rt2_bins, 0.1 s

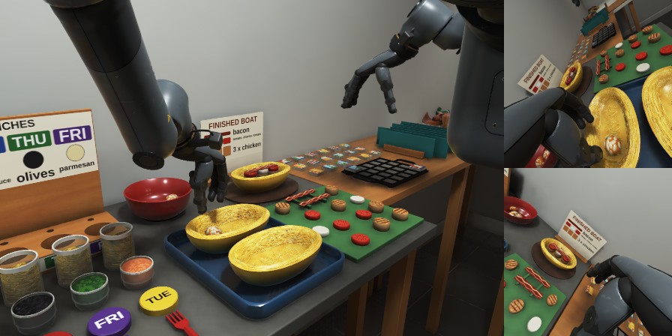R 449 -347 256, 0 0 -100, 100 0 0, 96, tips 17 -13 122, 29 106 123, 6 107 125, -18 107 121. L 538 84 109, 2 -3 -100, -38 93 -3, 39, tips 16 -19 124, 26 -74 125, 6 -74 125, -13 -40 67. Base. Camera 16 506 392, 66 -68 -31, -72 -70 1

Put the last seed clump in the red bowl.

0 128 128 128 128 128 128 0 128 128 128 128 128 128 128 128 128 128 128 128 126 128 124 128 128 128 153 128 128 128 128 128 128 128 128 128 128 128 128 128 128 128
